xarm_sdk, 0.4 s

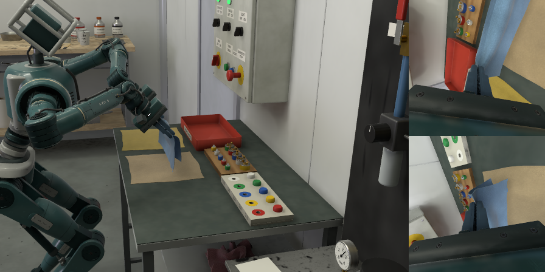R 455 -359 160, 69 0 -72, -72 -1 -69, 2. L 450 -170 161, 70 0 -71, -71 -1 -70, 2. Base. Camera 197 -1794 679, 24 91 -34, 97 -25 1
right.set_servo_cartesian([454.9, -358.7, 159.6, -136.0, -0.2, -89.4])
right.set_gripper_position(18)
left.set_servo_cartesian([450.2, -170.1, 161.0, -135.2, -0.3, -89.5])
left.set_gripper_position(19)
base.move(0.0, 0.0, 0.0)

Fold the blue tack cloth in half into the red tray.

right.set_servo_cartesian([451.4, -372.7, 158.1, -124.3, -0.2, -89.8])
right.set_gripper_position(28)
left.set_servo_cartesian([446.7, -185.5, 158.9, -123.3, -0.3, -89.6])
left.set_gripper_position(30)
base.move(0.0, -0.2, 0.0)
